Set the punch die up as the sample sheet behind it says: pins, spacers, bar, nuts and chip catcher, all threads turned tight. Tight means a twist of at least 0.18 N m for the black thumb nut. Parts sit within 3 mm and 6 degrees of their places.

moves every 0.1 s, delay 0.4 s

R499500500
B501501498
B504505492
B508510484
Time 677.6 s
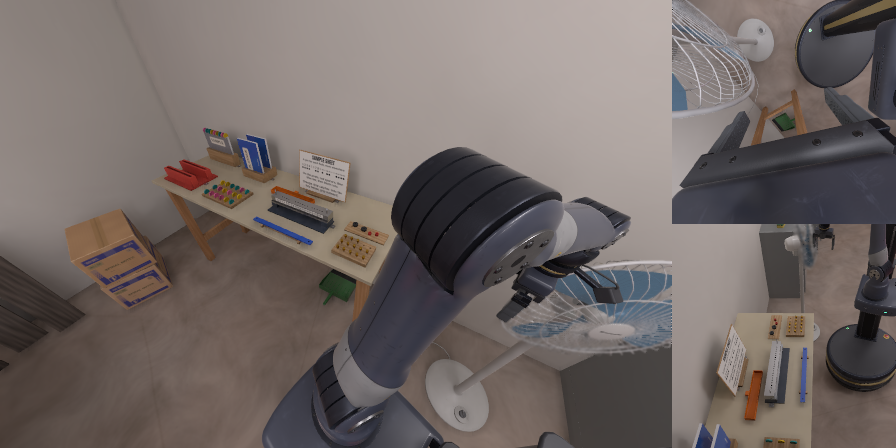C543 R600622316500600500429500430110e528534285 E456542

R498499500 B512514476
B516519468
B520523460
B523526454
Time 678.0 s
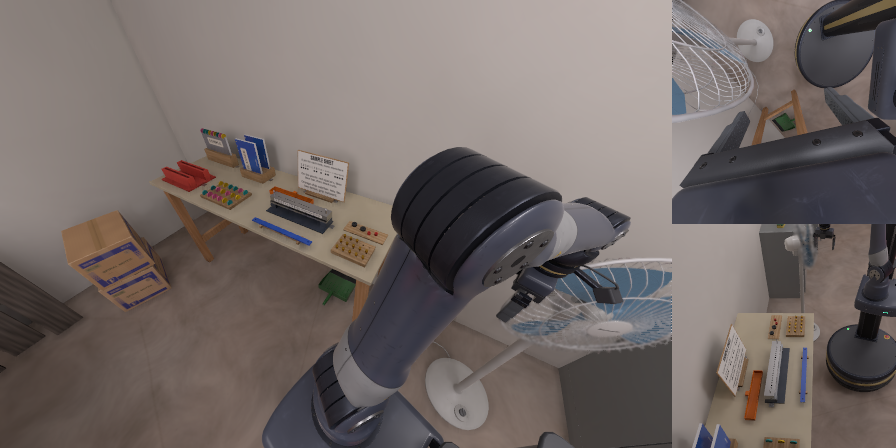C542 R597620315500600500428500430110e524532284 E456542

B526530448
B530534441
B533537435
B536539431
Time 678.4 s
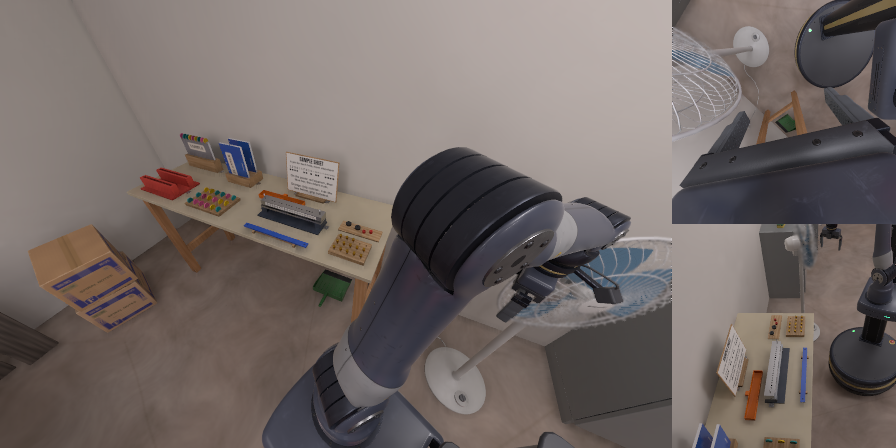C542 R600621316500600500427500432110e527533287 E456542

B538541426
B540543422
B541545420
B542546418
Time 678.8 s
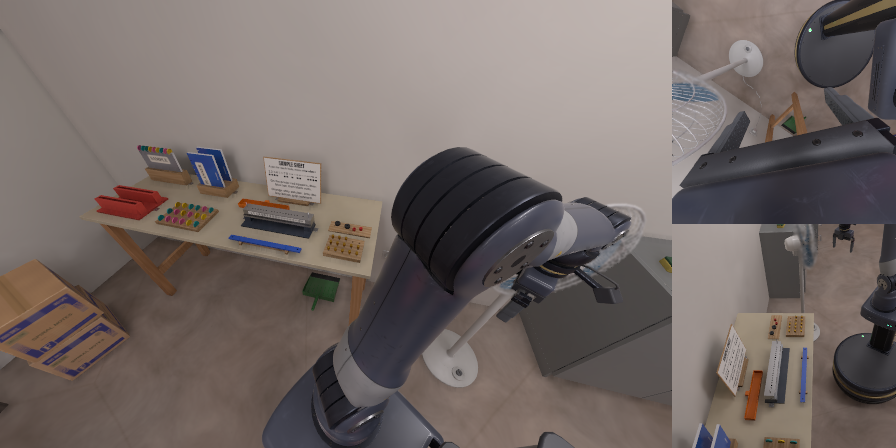C542 R596619312500600500425500434110e522531285 E456542

B543546417
B544546417
B543546417
B542545419
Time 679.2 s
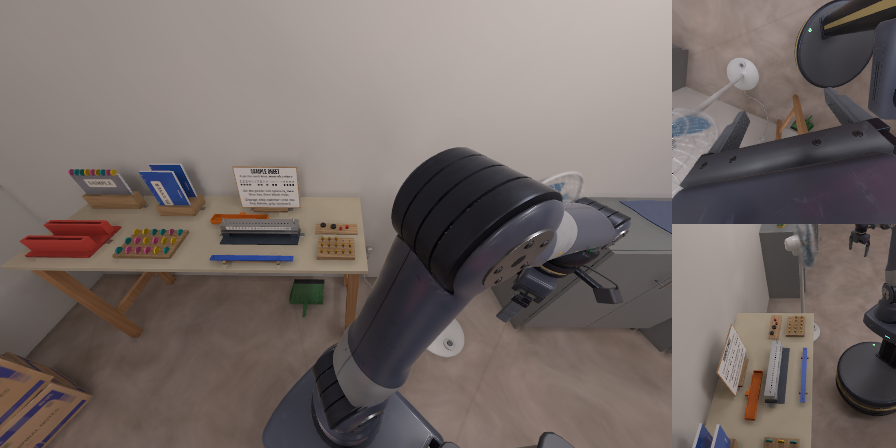C542 R595620310500600500425500434110e521533283 E456542

B541544421
B539543425
B537541427
B535539431
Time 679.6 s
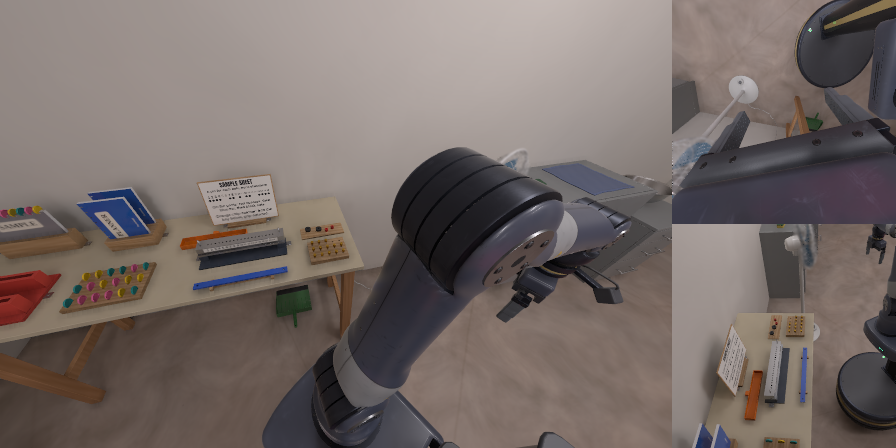C541 R597621313500600500425500434110e523534286 E456542

B532536436
B529533442
B526529448
B523525455
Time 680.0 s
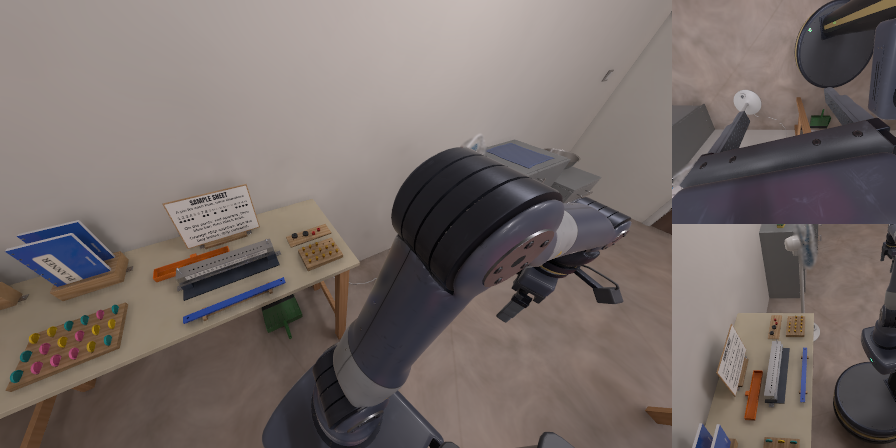C542 R598619313500600500426500433110e524532285 E456542

B519522462
B515518470
B511513478
B507509485
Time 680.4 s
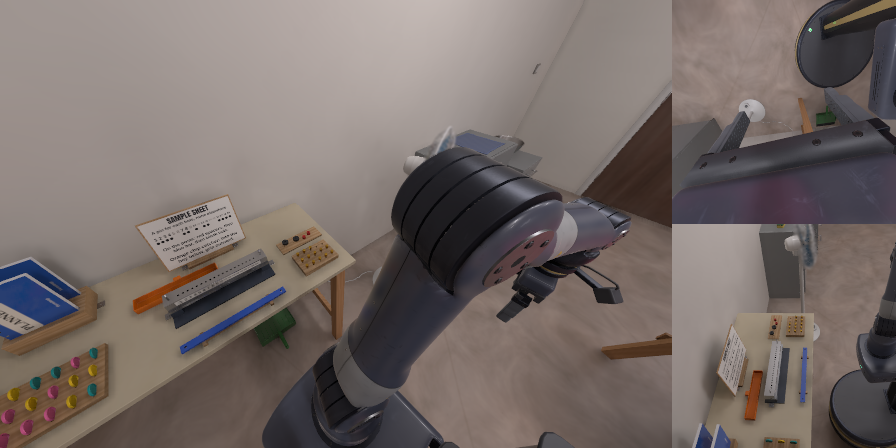C542 R598618316500600500427500431110e525530287 E456542

B503504493
hold
hold
hold
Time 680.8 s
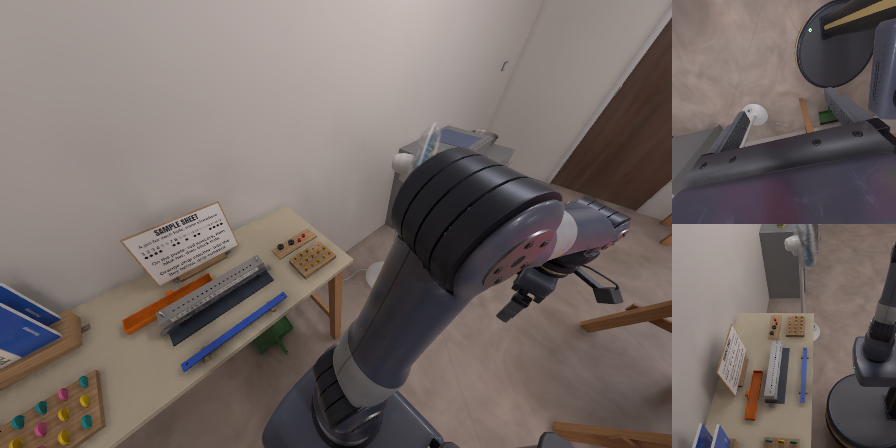C542 R597620316500600500430500429110e526533283 E456542

hold
E505501
E525506
E557513
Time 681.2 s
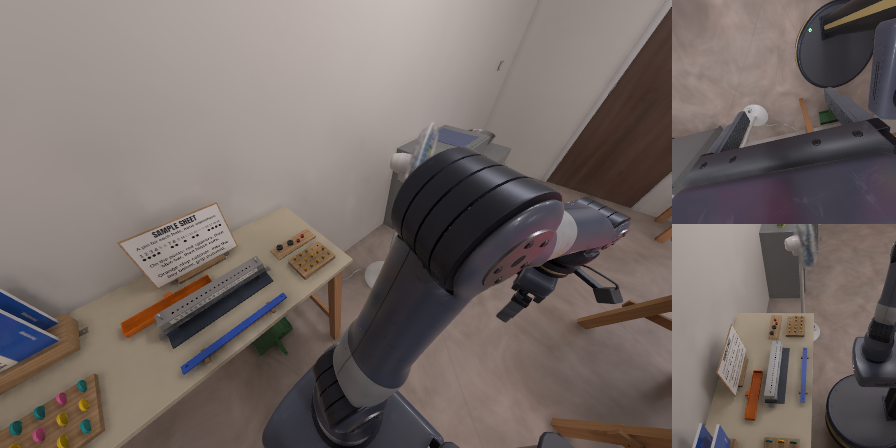C541 R605618319500600500429500430110e532530288 E456542

E590521
E614526
E622528
E614526
E589520
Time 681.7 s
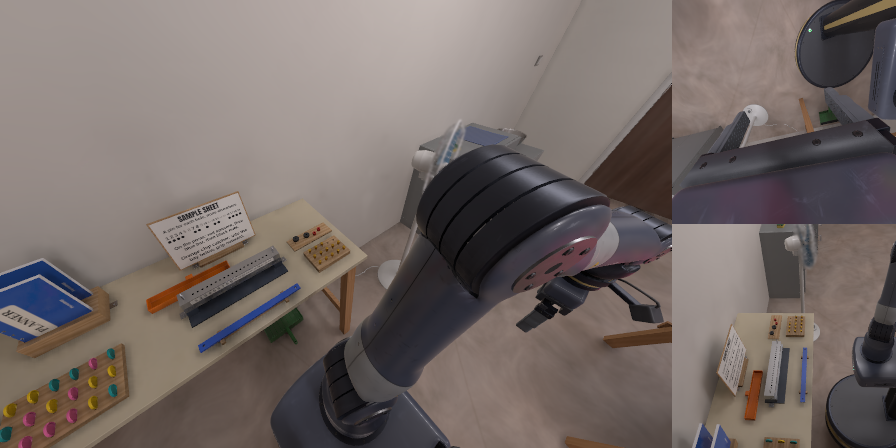C543 R607618307500600500423500437110e532530282 E467544

E554512
hold
hold
hold
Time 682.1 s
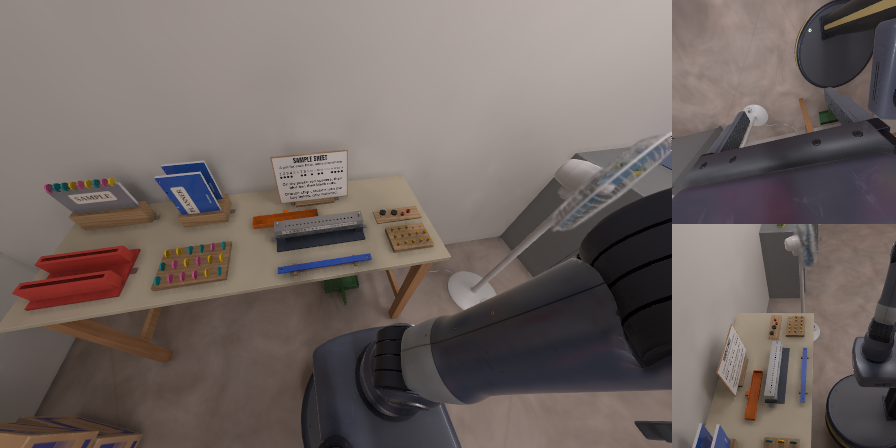C550 R630614248500600500402500480110e553526261 E495551

hold
hold
hold
R498501507500498500460
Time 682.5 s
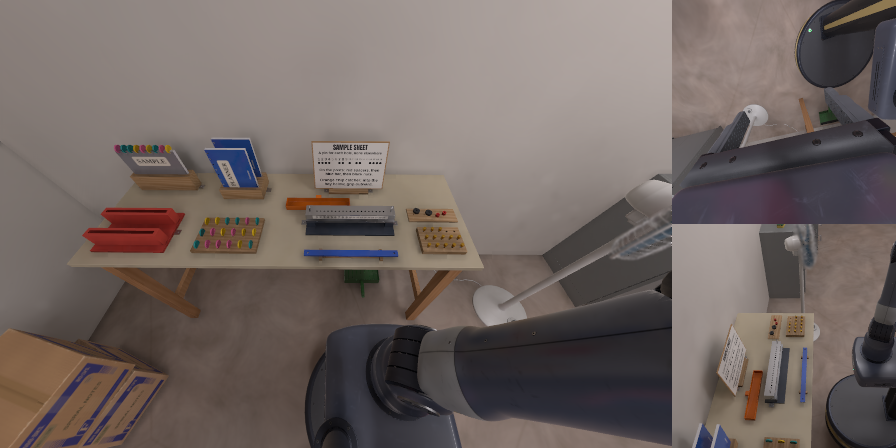C552 R632615227500600500400500498110e558527255 E500552

R496502514500496500460
R492505527500493500460
R489507537500490500460
R486509546500487500460
R485509549500486500460
R484510551500486500460
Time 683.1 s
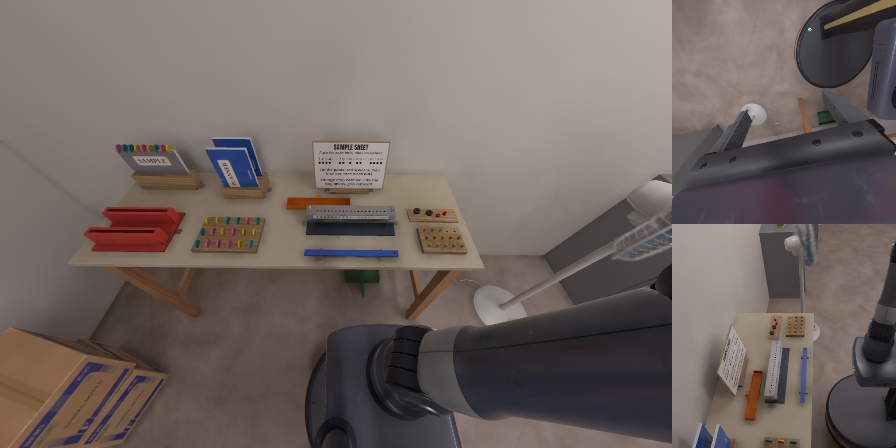C552 R630616231500600500400500495095e556527257 E500552

R485510551500486500461
R485510551501485500500
R485510550501485500500
R485510550501486500500
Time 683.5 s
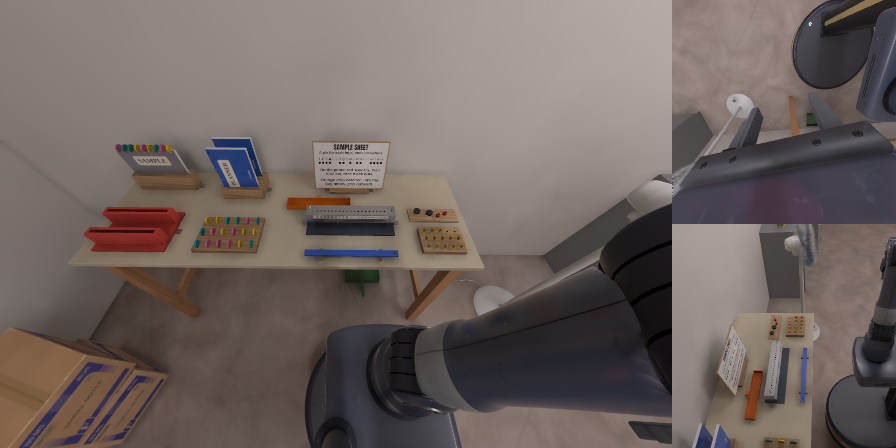C552 R624620250500600499403500476059e548525262 E500552

R485510551501486500500
R485510551501485500500
R485510551500485500500
R485511551500486501500
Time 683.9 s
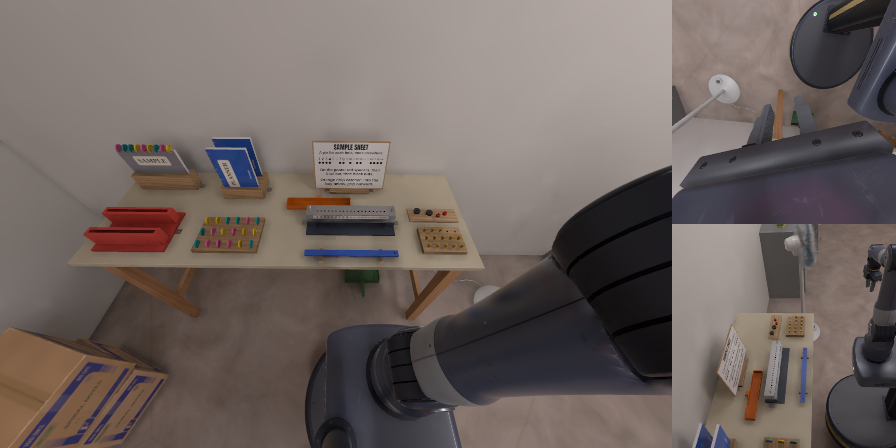C552 R618624272500600499411500455025e545525264 E500552

R486511551501486501500
R486510551501486500500
R485510551501486500500
R485510550501485500500
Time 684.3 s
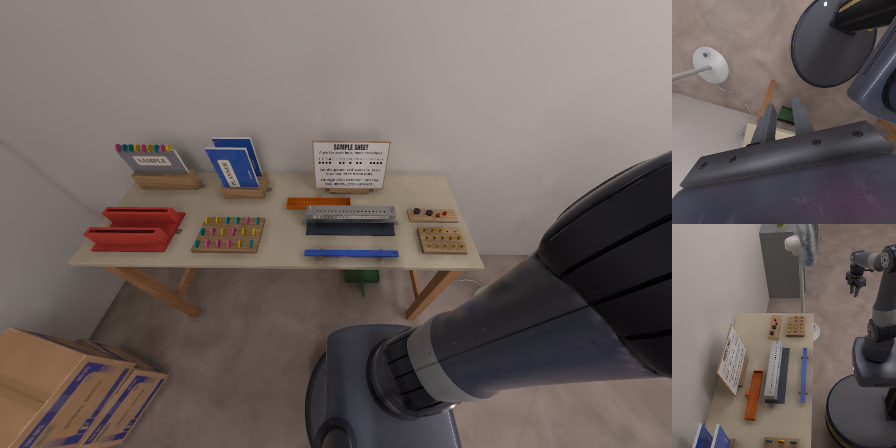C552 R611628292501600499422500437025e546524265 E500552

R486511551501485500500
R486511551501486500500
R486511551501486501500
R486510551500486501500
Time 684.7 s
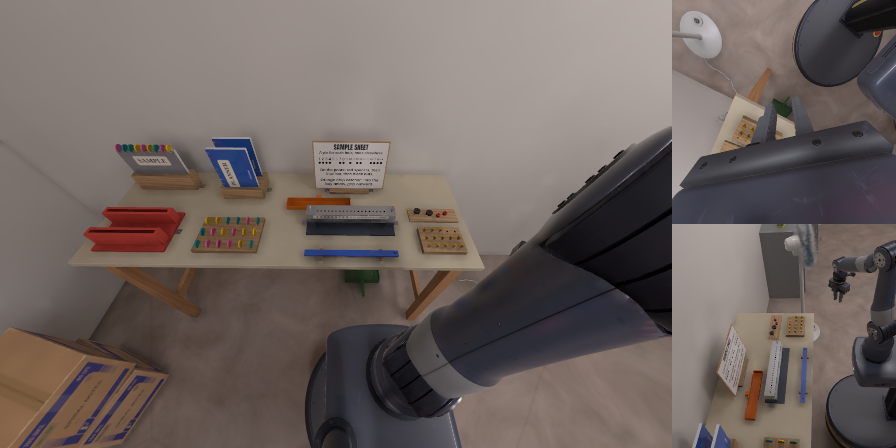C552 R604632313500600499438500422025e551525272 E500552

R485510551500486500500
R485511550501486500500
R486511550501485500500
R486510550501485500500
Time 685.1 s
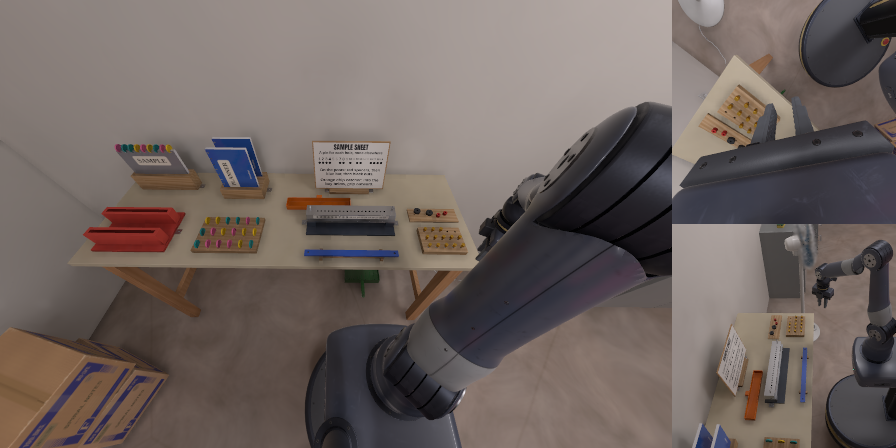C552 R597637335500600499456499410025e556528285 E500552

R486511549501486500500
R487514545501486501500
R488519539501487501500
R491525528501491500500
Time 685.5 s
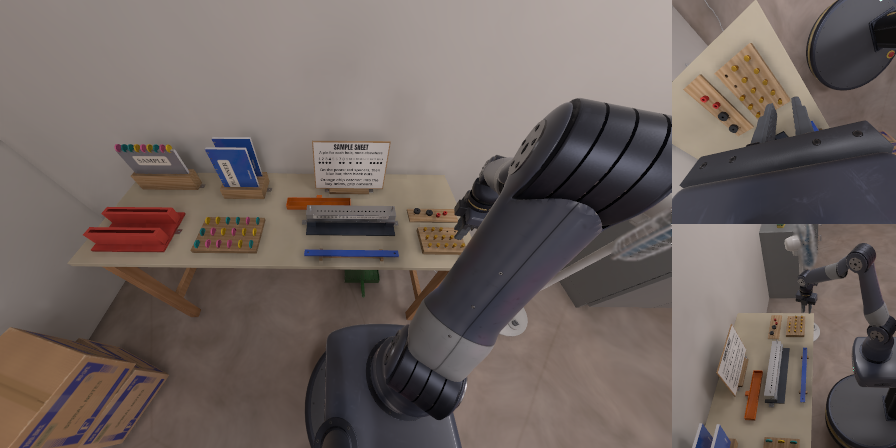C552 R591641357500600499477499403025e558534299 E500552

R495529516
R498525507
R500517502500500500500
R500508499
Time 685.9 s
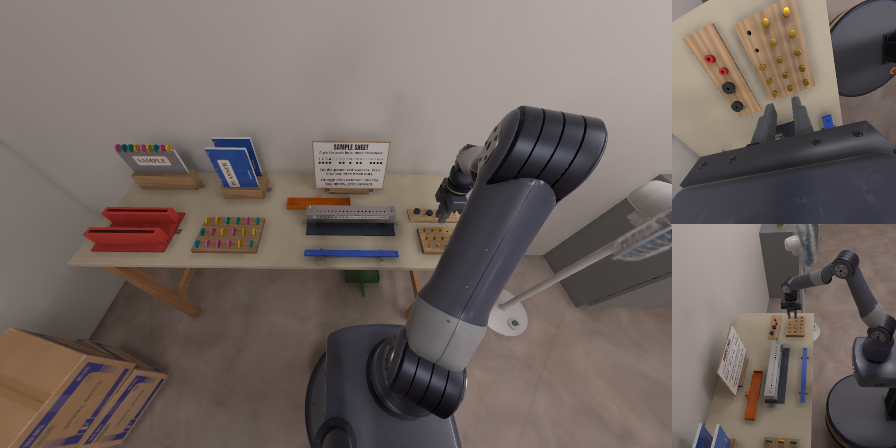C552 R585649375500600500496500400025e559543313 E500552

hold
hold
hold
hold
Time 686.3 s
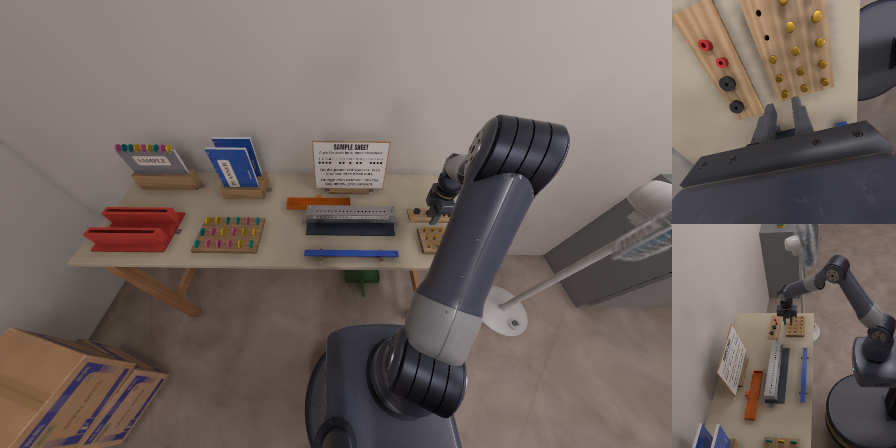C552 R584658378500600499498499400025e560547317 E500552

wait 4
R501499499
hold
R500499499
hold
hold
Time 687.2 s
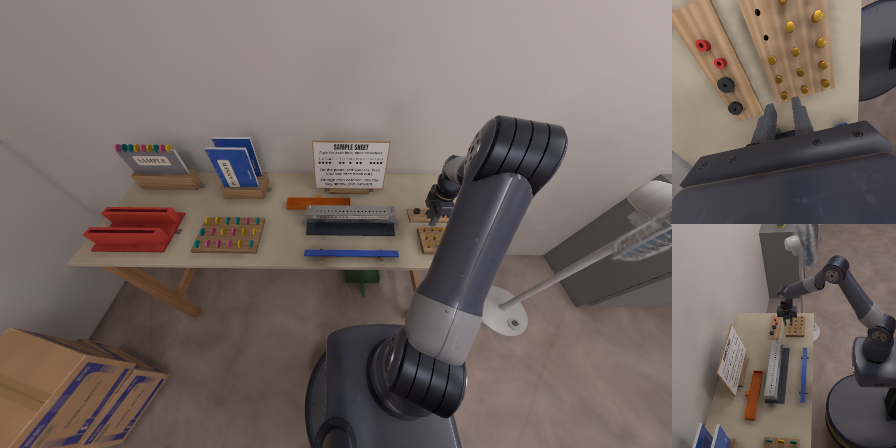C552 R584658378500600500498500400025e560547317 E500552

R500504499500500500497
R499509499
R499515499500499500500
R498520499
R499521499500499500500
R499517499
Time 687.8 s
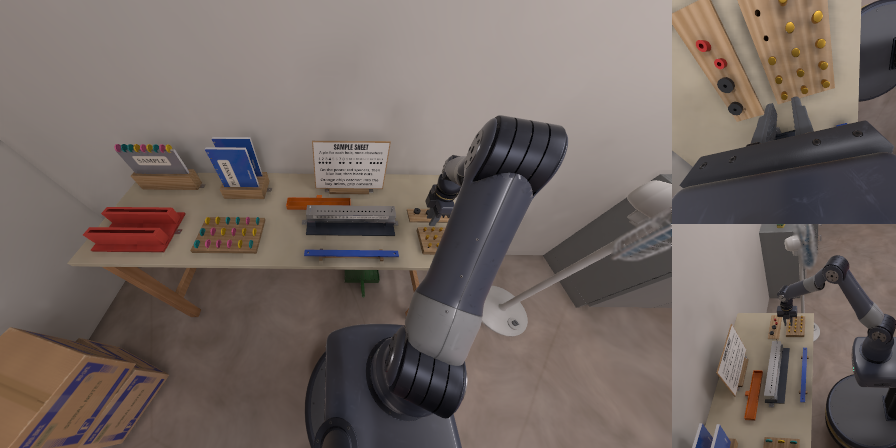C552 R584660378500600500498500400022e561548318 E500552

R500513499
R500509499
R500505500
hold
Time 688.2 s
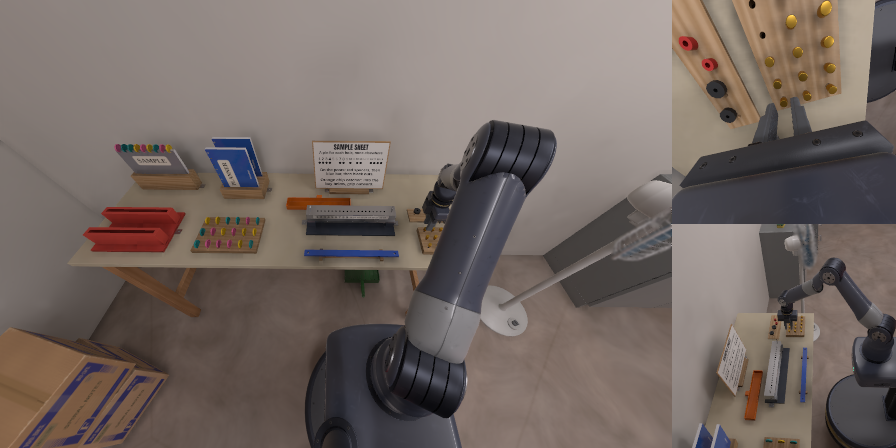C552 R584668378500600499499499400022e562552322 E500552

hold
R500499499501500500479
hold
R500499499500500500500
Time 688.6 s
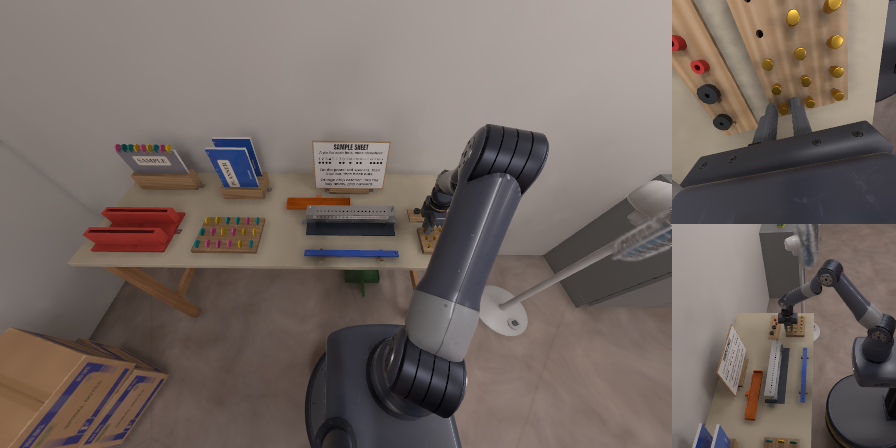C552 R584671378500600499500499400022e562553323 E500552

hold
hold
hold
R500491499
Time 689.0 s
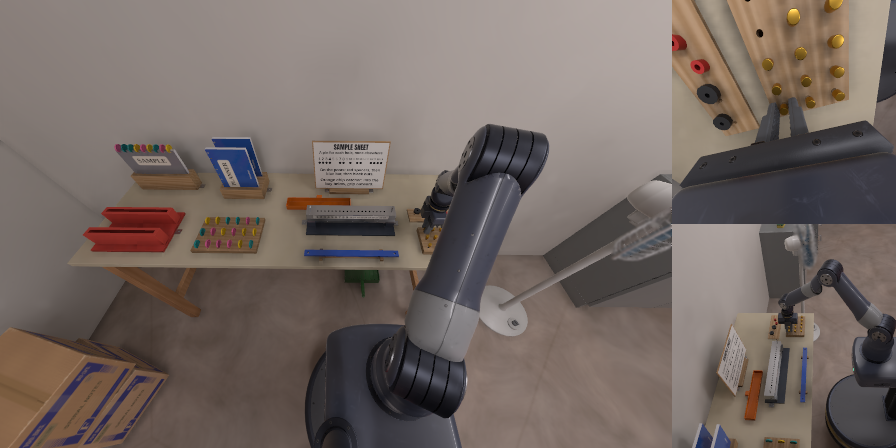C552 R584671378500600500500500400011e563553323 E500552

R499481499
R493473500
R485472502
R471476504
R458482505
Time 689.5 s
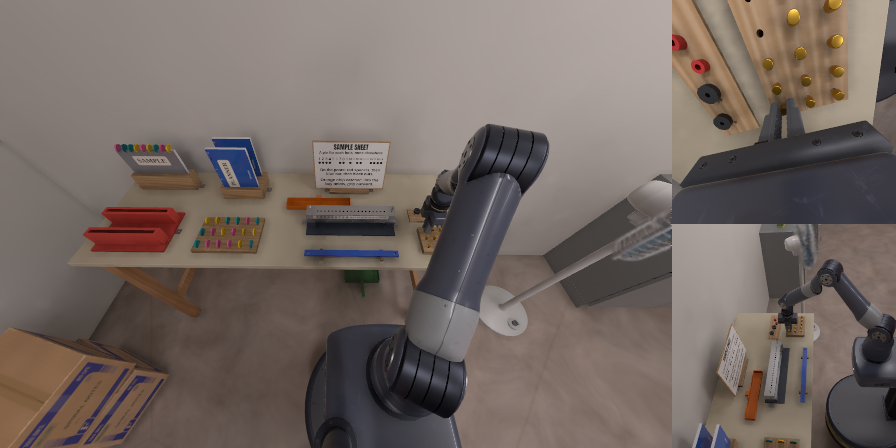C552 R584669378500600500500500400010e562551321 E500552

R450485506
R448486506
R447489506
R447492507
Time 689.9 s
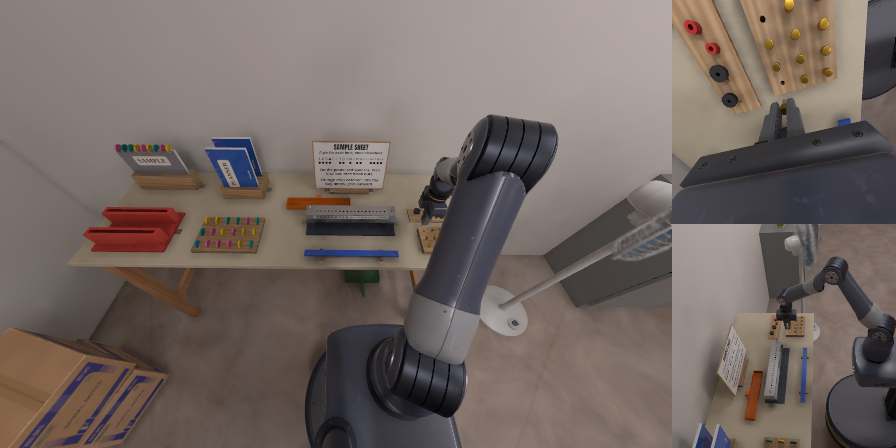C552 R574660381500600500500500400010e554546319 E500552

R446494507
R446495507
R446496507
R447496507
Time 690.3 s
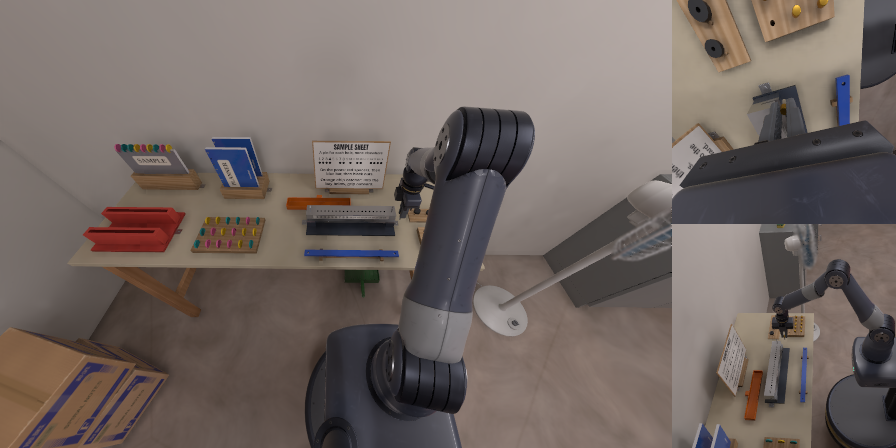C552 R552653382501600500499500400010e543543317 E500552

R446496507
R446496506
R447497506
R447496507
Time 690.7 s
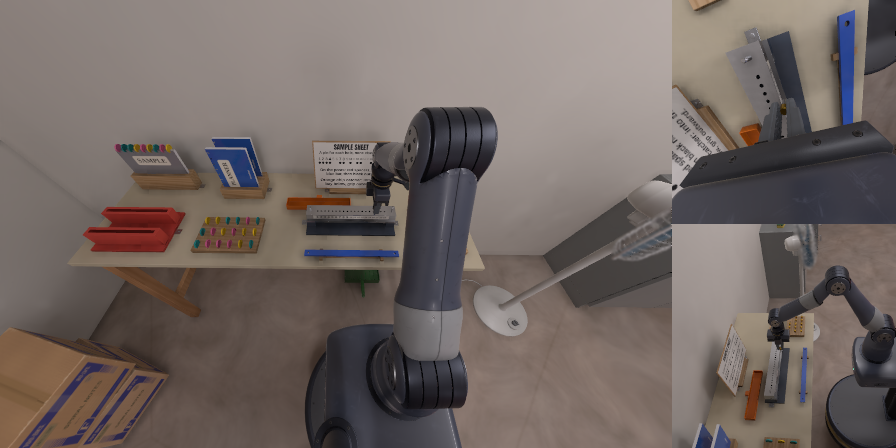C552 R528651385501600500499500400010e532544318 E500552

R447496507
R448497506
R456499505
R466502504
